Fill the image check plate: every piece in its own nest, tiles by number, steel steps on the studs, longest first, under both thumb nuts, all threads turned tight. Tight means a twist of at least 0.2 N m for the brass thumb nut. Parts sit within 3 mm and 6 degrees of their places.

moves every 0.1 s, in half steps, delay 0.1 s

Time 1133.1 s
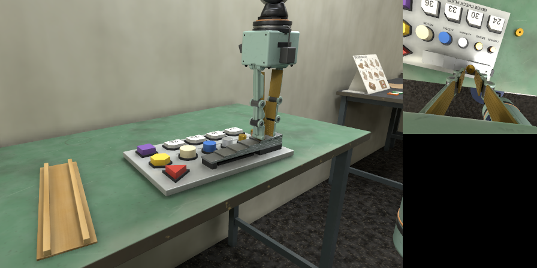C518 R545555423500600501578500563033e590362409

R478500533
R477502531
R481502520
R489502506
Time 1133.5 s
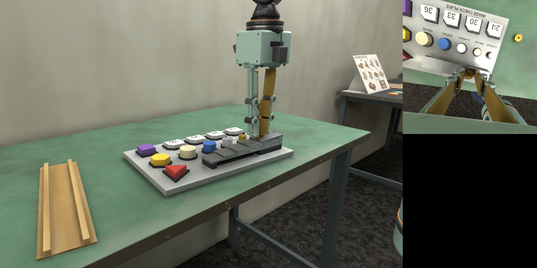C518 R541555427500600498577501563034e589364413

R504500487
R514500477
R513498483
hold
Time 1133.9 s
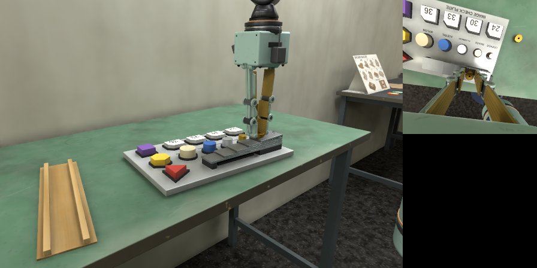C518 R541555426500600500578500563033e589364412

hold
hold
R500502500500500500516
hold
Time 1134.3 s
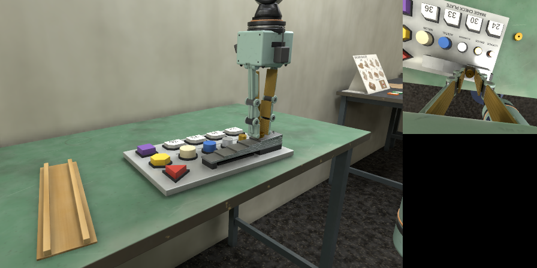C518 R542555425500600500578500563033e589363411

hold
hold
R500498500
R500490500
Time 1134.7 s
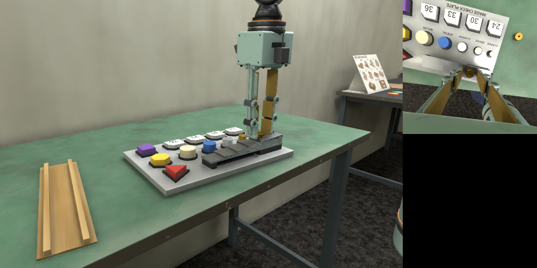C518 R542555425500600500578500563049e589363411

R501482504500498500500
R503472516500492500500
R504468534500482500500
R510474563500466498500
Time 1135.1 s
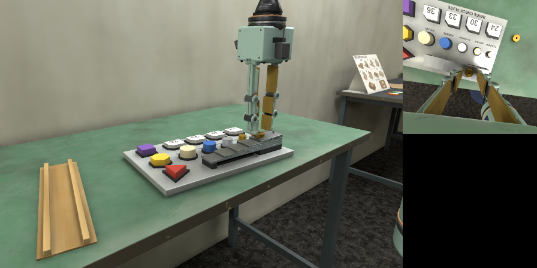C518 R542552427500600500576500565049e593361411

R512486587500452498500
R513496601500446500500
R516498605502444500500
R516502609504442499500
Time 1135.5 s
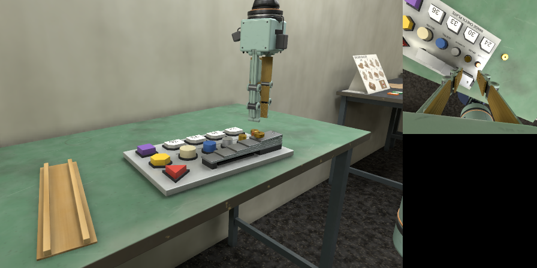C518 R544547443499600499552501586049e598361419

R516502609504440499500
R516506605504442499500
R515518599506446499500
R512536583506456499500
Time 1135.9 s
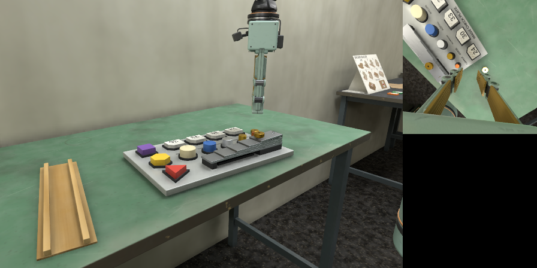C518 R547548466499600497510503599049e600363433

R508554555506472499500
R506560531506484499500
R503550514506492499500
R501532506
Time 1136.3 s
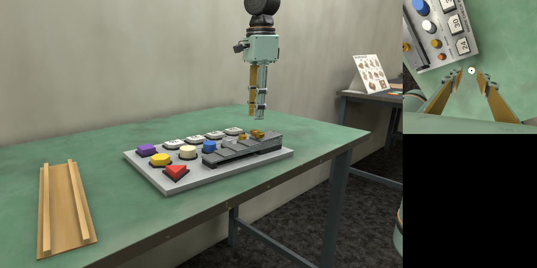C518 R549558479500600498486502599049e594370445

R500518502
R500508500
hold
R500502500
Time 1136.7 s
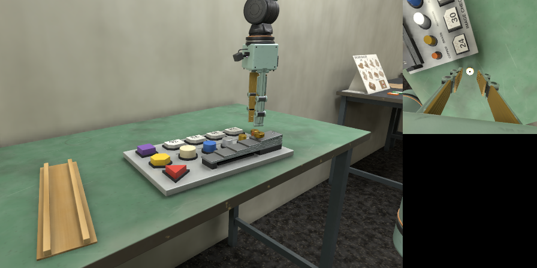C518 R550562480500600500485500599049e591372447

hold
hold
R500500500500498500500
hold
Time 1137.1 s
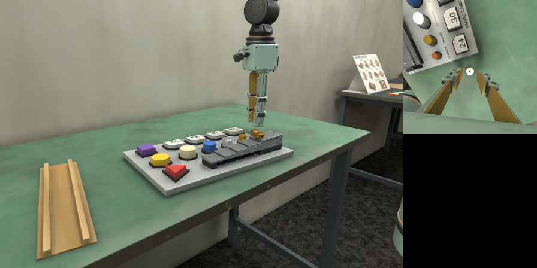C518 R550563480500600500485500599049e591373447

R500500500500500500500
R500502500500500500493
R500506500
R500516500
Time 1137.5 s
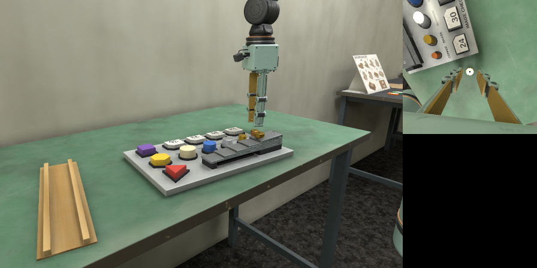C518 R549563480500600500484500599044e591373447

R500528500
R500534500
R500530500
R502518500
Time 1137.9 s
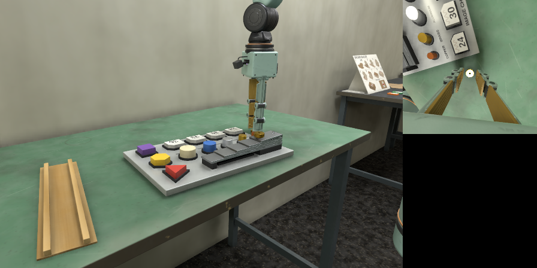C518 R550569480500600500484500599042e588376449

R500510500
R500504500
hold
hold
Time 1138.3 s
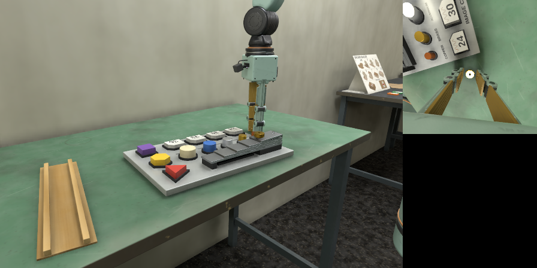C518 R550571480500600500484500599042e586378451

R500500500500500500473
hold
hold
hold
hold
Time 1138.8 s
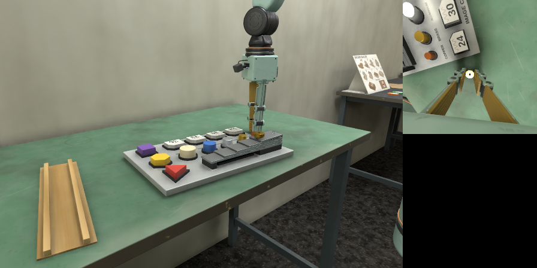C518 R550571480500600500484500599027e586378451

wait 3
R500496500
R501482496
R502464487500496500500
R502444467500484500500
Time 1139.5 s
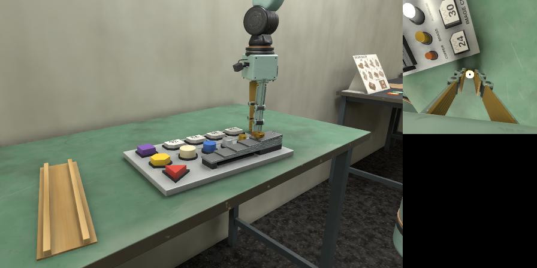C518 R550569479500600500484500599027e587377450

R502430445500472500500
R507426417500460498500
R509434397498452498500
R509452384496446499500
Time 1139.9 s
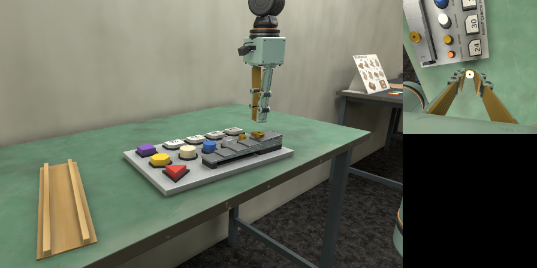C518 R550556468499600502465498594027e596366436

R508472380496442499500
R508488391495446497500
R509496405493454497500
R505502432494468499500
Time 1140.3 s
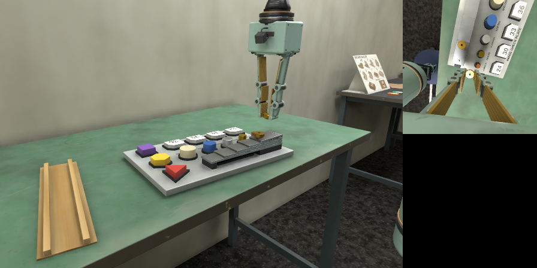C518 R552548444500600503431498573027e601359418

R504508458494480499500
R502516479494490499500
R500520492
R500516498
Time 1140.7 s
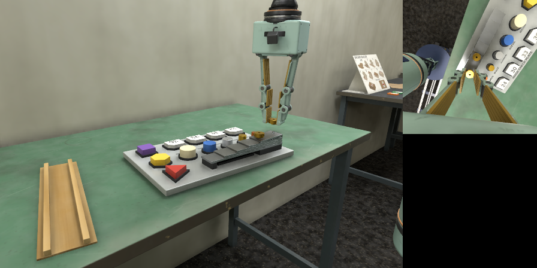C518 R553549433500600501420499559027e600358414

R502508500
R502502500500498500500
R500502500
hold
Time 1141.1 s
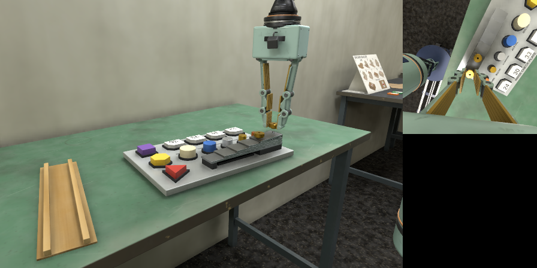C518 R553552433500600500419500559027e598360415

hold
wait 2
R500502500
R500506500
R500510500
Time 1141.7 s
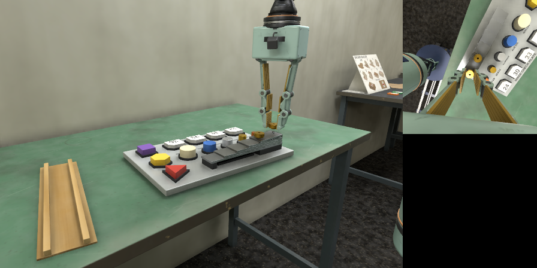C518 R553552433500600500419500559027e598360415

R500510500
R500510500
R500508500
R500506500
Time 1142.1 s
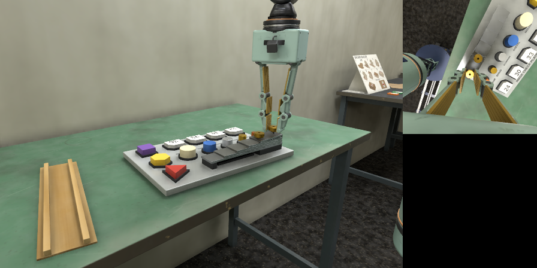C518 R553554433500600500419500559027e596361416

R500504500
hold
hold
R500502500500512500500
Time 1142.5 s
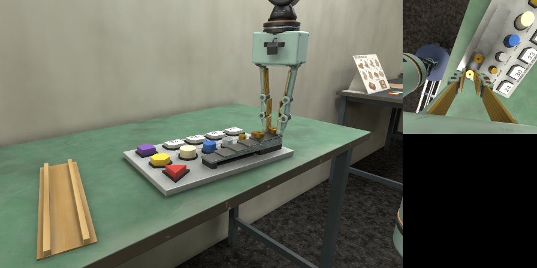C518 R553555433500600500419500559027e595361416

R500502500500526500500
R500502500500548500500
R500502500500566500500
R500502500500574500500
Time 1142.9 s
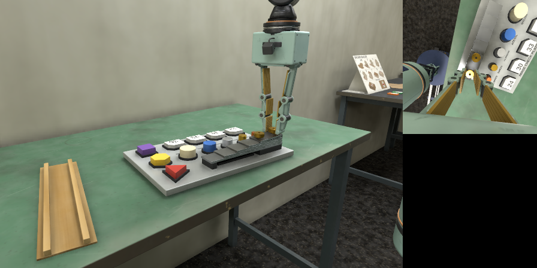C518 R553555433500600500432500573026e595361416

R500502500500576500500
R500502500500578500500
R500502500500578500500
R500500500500578500500
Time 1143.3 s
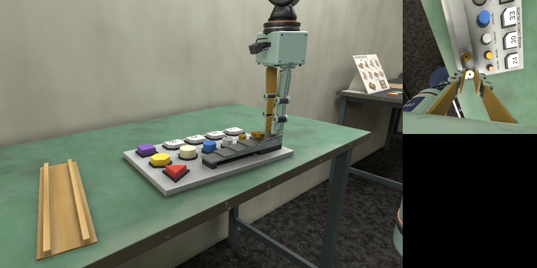C518 R553555433500600500482500598026e595361416

R500500500500576500500
R500500500500576500500
R500500500500576500500
R500500500500576500500
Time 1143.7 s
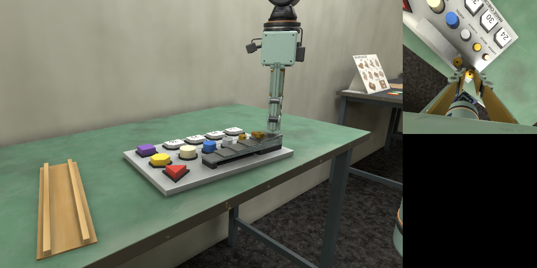C518 R553555433500600500539500592026e595361416

R498500500500572500500
R500500502500554500500
R500500502500534500500
R500500500500516500500
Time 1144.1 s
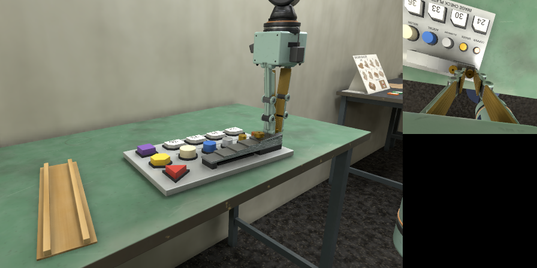C518 R553555433500600500579500562026e595361416

hold
hold
R500500502500502500510
R500500502500502500506
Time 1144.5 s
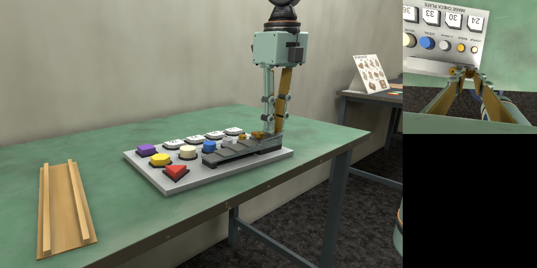C518 R553555433500600500583500556026e595361416

hold
hold
R500500498
R508500486
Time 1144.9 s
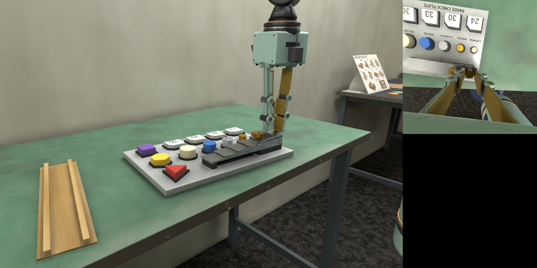C518 R553555433500600500583500555033e595361417

R516500477
R517500485
R510502500
R497502517
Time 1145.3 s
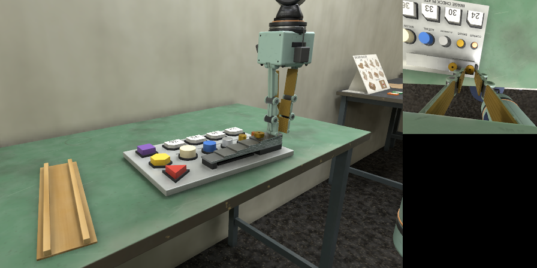C518 R556555430500600500583500555033e596360415

R487500527
R482500534
R481500530
R481500516502500500500
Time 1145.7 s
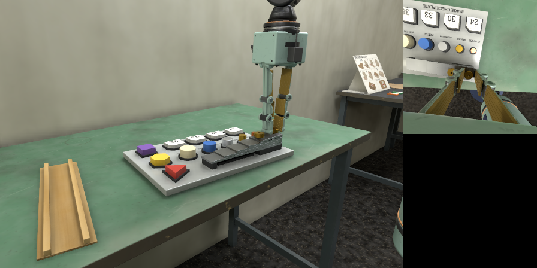C518 R553555435500600499583501556034e595361418

R484500499
R496500480
R511500473
R518500468
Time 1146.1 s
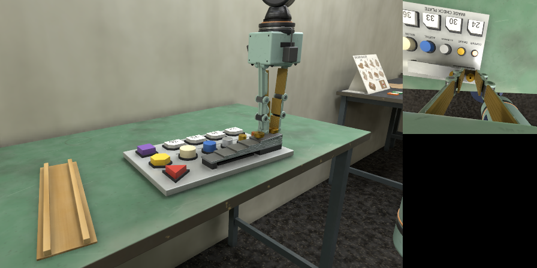C518 R551555434500600500583500556034e594362418

R520500468
R517500485
R517500503
R504500520
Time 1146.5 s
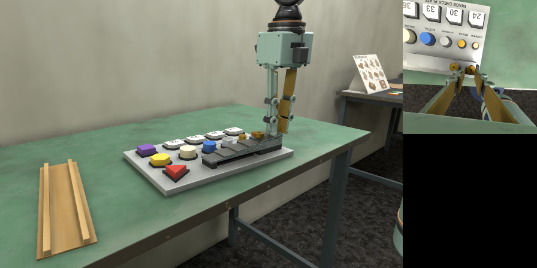C518 R555555430500600501583500556033e595361414

R489500529
R482500534
R481500530
R480500514
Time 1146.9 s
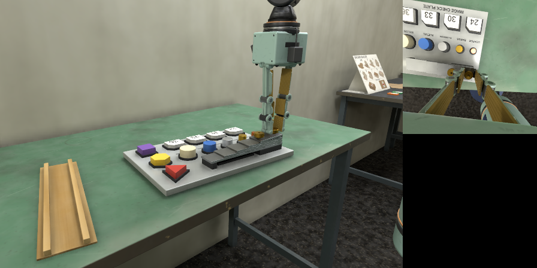C518 R553555435500600499583501556034e595361418

R483500497
R497500482
R511500473
R518500466
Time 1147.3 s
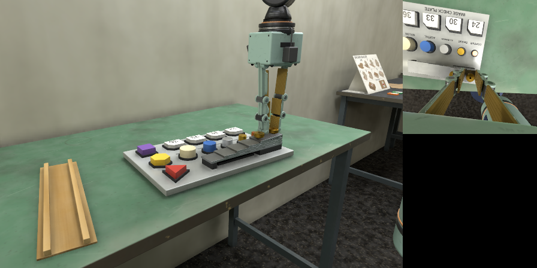C518 R551555435500600500583500556034e594362418

R520500468
R520500486
R516500501
R503500518
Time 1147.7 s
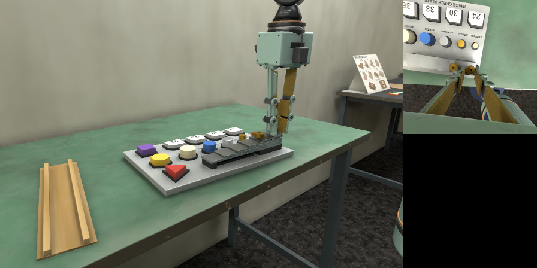C518 R555555430500600500583500556033e595361414

R487500529
R480500536
R480500532
R481500516
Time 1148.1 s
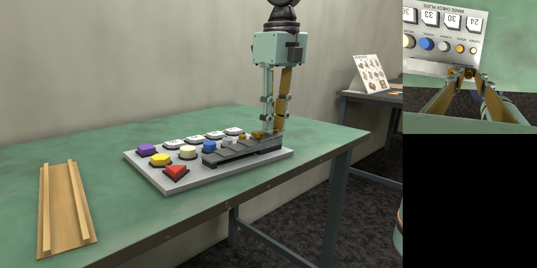C518 R553555435500600499583501556034e595361418

R484500499
R496500480
R511500471
R520500466
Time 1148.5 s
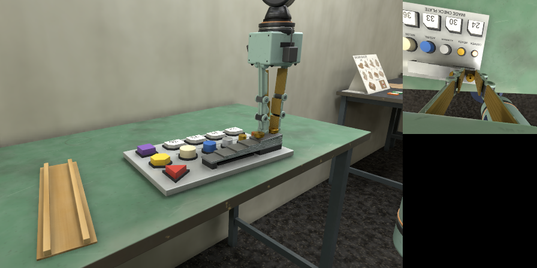C518 R551555435500600500583500556034e594362418

R522500467
R521500482
R518502501
R504500520
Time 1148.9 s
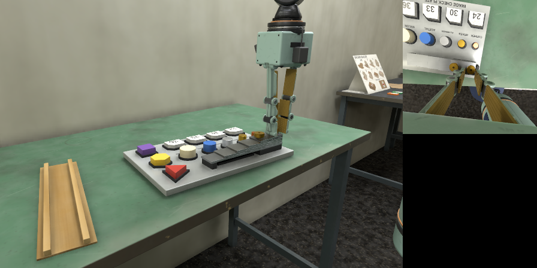C518 R555555430500600500583500556033e595361414

R487500529
R480500536
R478502535
R477502521
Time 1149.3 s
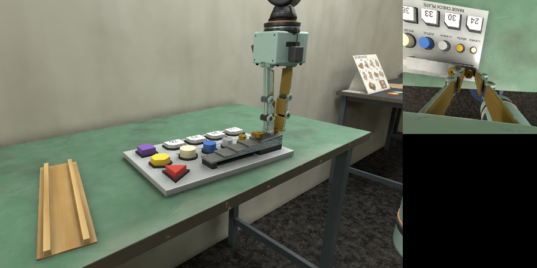C518 R553555435500600499583501556034e595361418

R482502499
R496500480
R511500473
R518500468
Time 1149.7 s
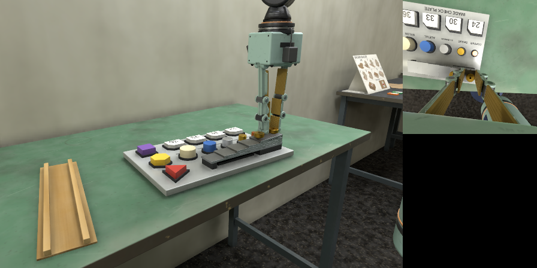C518 R551555435500600500583500556034e593362418

R522500465
R521500482
R520500498
R511500506
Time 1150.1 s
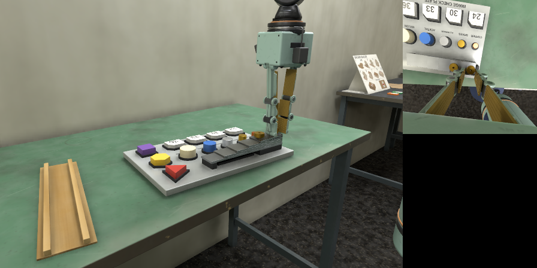C518 R555555430500600501583500556033e595361414

R505500503
hold
hold
R495500515
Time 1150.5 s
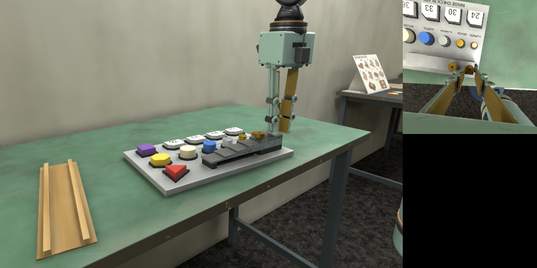C518 R556555430499600500583501556034e596360415

R485500527
R480500536
R480500532
R481500516
